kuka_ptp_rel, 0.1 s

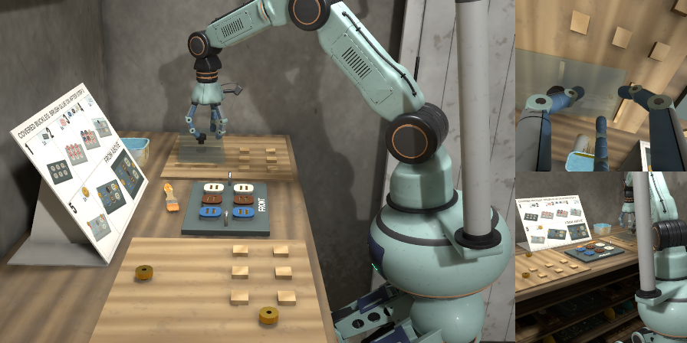R joints 33 29 77 4 65 -111, 462 -310 94, -3 -3 -100, 22 97 -4, 57, tips 0 -36 147, 32 18 147, -31 18 146. Torso joints 150. Base. Camera 361 1170 539, -3 -93 -36, -100 2 3

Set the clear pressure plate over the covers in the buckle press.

PTP_REL {A1 1.01, A2 2.43, A3 -4.26, A4 0.10, A5 1.17, A6 -8.13}
GRIP(56.4)
